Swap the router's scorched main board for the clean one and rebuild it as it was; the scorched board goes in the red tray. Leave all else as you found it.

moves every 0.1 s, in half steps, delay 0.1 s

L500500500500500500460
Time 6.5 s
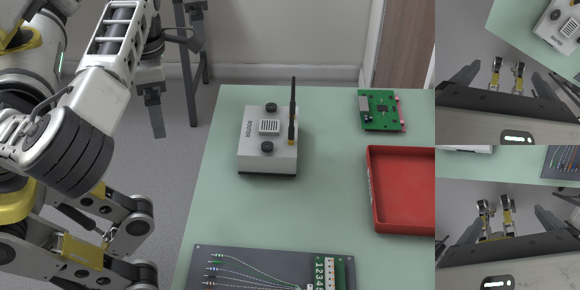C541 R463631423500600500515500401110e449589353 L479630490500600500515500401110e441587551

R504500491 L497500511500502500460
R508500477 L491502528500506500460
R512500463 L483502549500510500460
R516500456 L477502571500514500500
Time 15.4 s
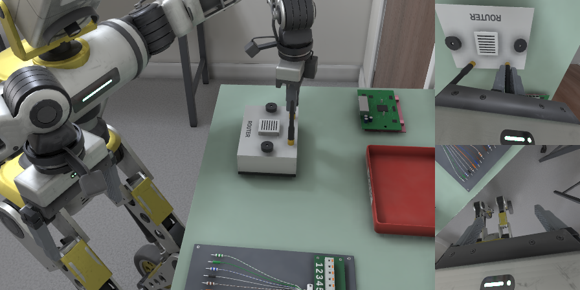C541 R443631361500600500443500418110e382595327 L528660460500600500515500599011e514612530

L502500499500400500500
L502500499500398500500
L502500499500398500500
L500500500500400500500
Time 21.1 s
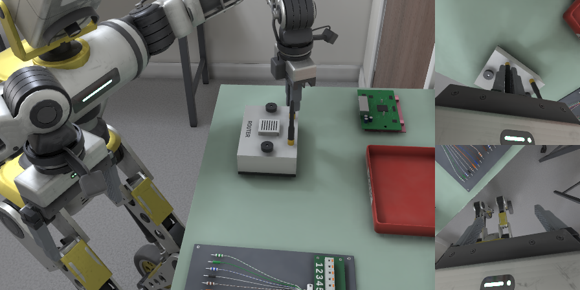C541 R443631361500600500443500418110e382595327 L528660460500600500544500410012e514613530

L499500498500394500500
L499500498500392500500
L499500498500392500500
L499500498498394501500e498494501
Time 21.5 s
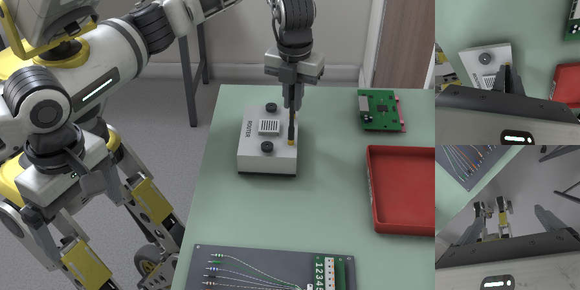C541 R443631361500600500443500418110e382595327 L528660460500600500596500470012e514613530

L499500498498394501500
L499500498500392500500
L499502498500392500500
L501502498500394500500
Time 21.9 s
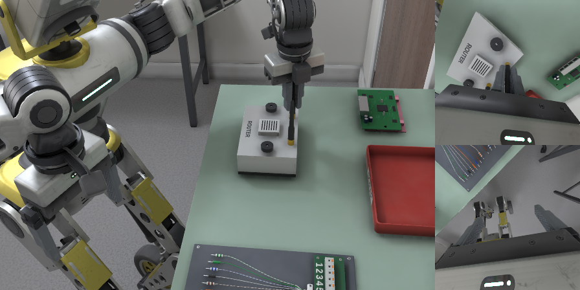C541 R443631361500600500443500418110e382595327 L528660460500600500592500540012e514613530

L501502498500394500500e499492498
L501502498500392500500
L502502499500392500500
L502502499500394500500
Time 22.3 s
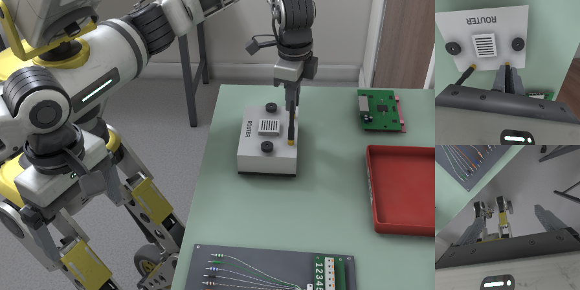C541 R443631361500600500443500418110e382595327 L528659460500600500524500597012e514612530

L502502499500394500500
L502502499500392500500e499496502
L502502499500392500500
L502502499500394500500
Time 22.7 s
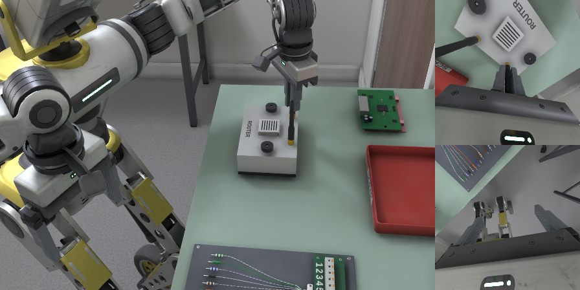C541 R443631361500600500443500418110e382595327 L528659460500600500446500584012e514611530

L502502499500394500500
L500502500500400500500e498494501
L500502500500438500500
L500502500500478500500
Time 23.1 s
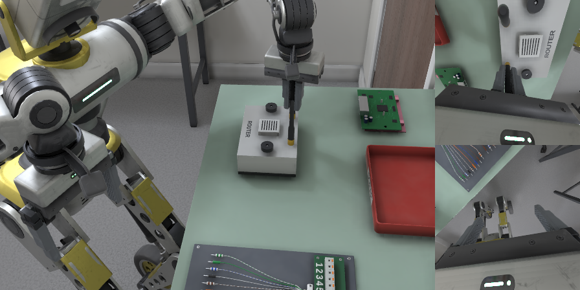C541 R443631361500600500443500418110e382595327 L528659460500600500406500535012e514611530

hold
hold
L500502500500500500511
hold
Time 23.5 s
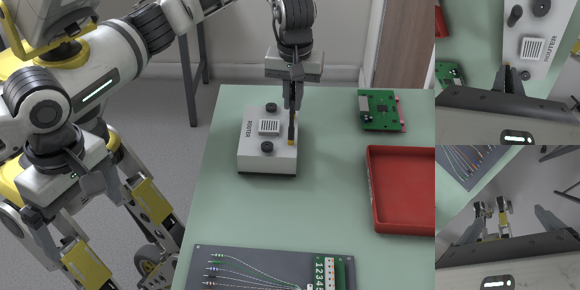C541 R443631361500600500443500418110e382595327 L528659460500600500405500530012e514611530

hold
hold
L500500500500510500500
L500500500500546500500
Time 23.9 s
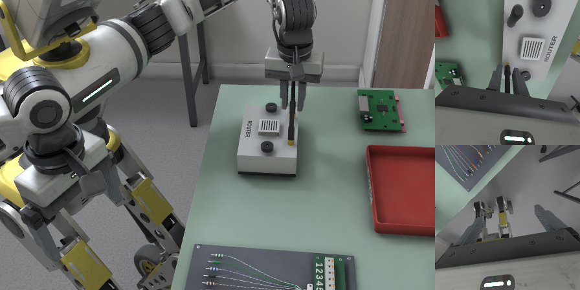C541 R443631361500600500443500418110e382595327 L528660460500600500405500531023e514611530

L500500500500586500500
L500500500500604500500
L500500500500606500500
L501500502500606500500e499498502
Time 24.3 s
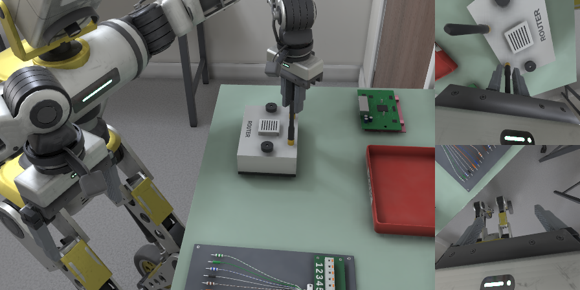C541 R443631361500600500443500418110e382595327 L528660460500600500442500582023e514612530

L501500502499606498500
L500498500499608498500
L499500498500608500500
L499500498500606500500
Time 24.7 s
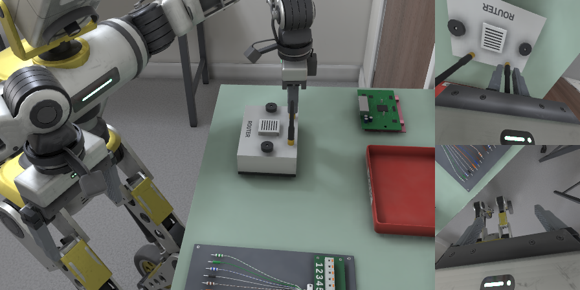C541 R443631361500600500443500418110e382595327 L528660460501600500520500598023e514612530

L500500500500606500500e499496498
L501500502500608500500
L500500500500608500500
L500500500500606500500
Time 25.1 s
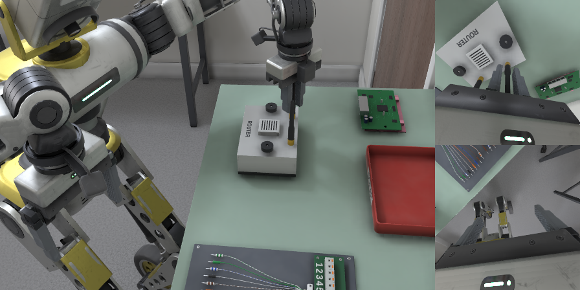C541 R443631361500600500443500418110e382595327 L528660460500600500585500553023e514612530

L500500500500606500500
L500500500500608500500
L500500500500608500500e499494498
L500500500500606500500
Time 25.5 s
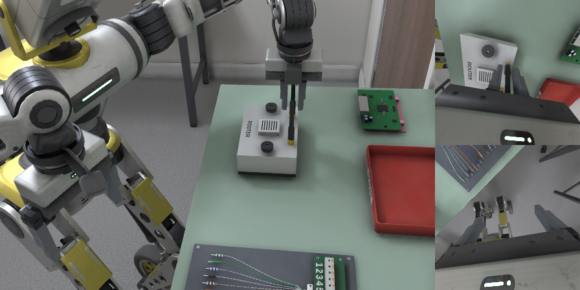C541 R443631361500600500443500418110e382595327 L528660460500600500597500474023e514613530

L500500500500606500500
L500502500500608500500
L500500500500608500500
L500500500500606500500
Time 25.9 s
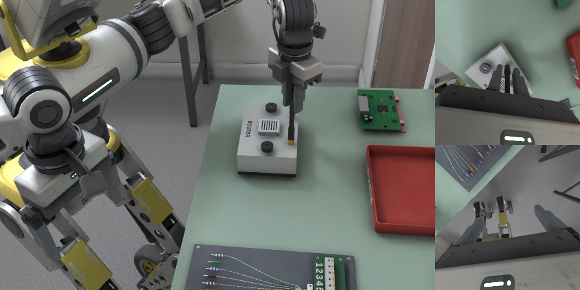C541 R443631361500600500443500418110e382595327 L528660460500600500538500408023e514614530

L500500500500606500500e500498500
L500500500500608500500
L500500500500608500500
L500500500500606500500
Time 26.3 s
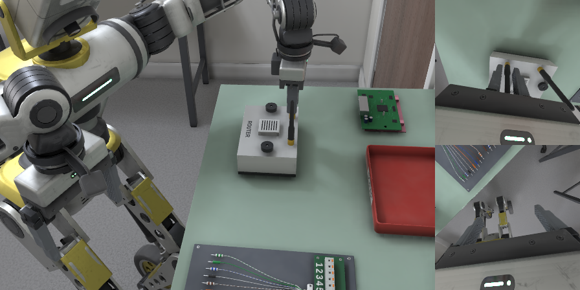C541 R443631361500600500443500418110e382595327 L528660460500600500459500409023e515614530

L500500500500598500500
L500500500500562500500
L500500500500522500500
hold
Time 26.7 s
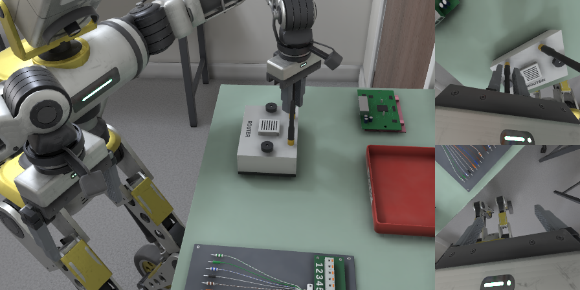C541 R443631361500600500443500418110e382595327 L528660460499600500421500438023e515615530

hold
L500500500500500500486
hold
hold
L500500500500500500496
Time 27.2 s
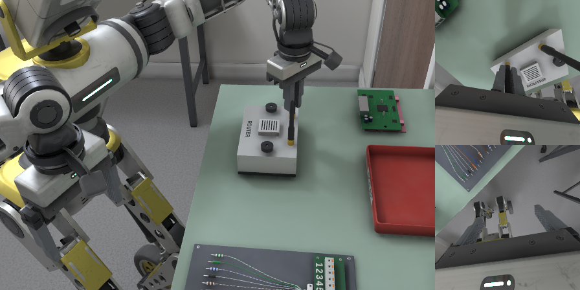C541 R443631361500600500443500418110e382595327 L528660460500600500421500438012e515615530

L500500500500476500500e498492501
L500500500500432500496
L500500500500402500500
L500500500500394500500
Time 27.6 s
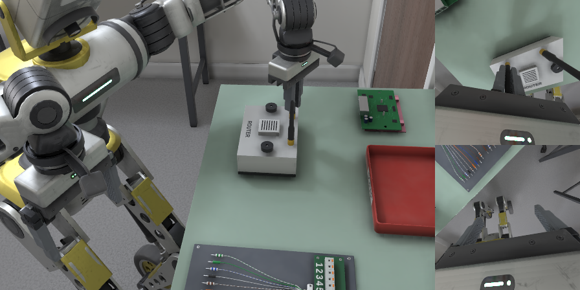C541 R443631361500600500443500418110e382595327 L528660460500600500446500416011e515614530

L500500500500394500500
L500500500500392500500e499494498
L500500500500392500500
L500500500500394500500
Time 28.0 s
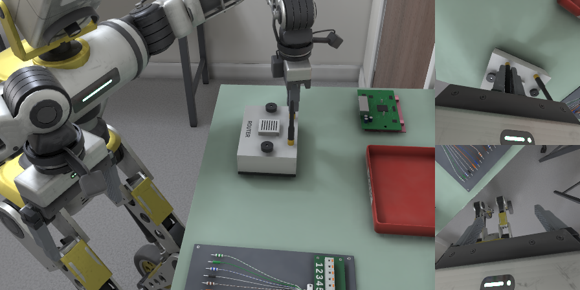C541 R443631361500600500443500418110e382595327 L528660460500600500525500403011e514613530

L500500500500394500500
L500500500500392500500e499494498
L500500500500392500500
L500500500500394500500
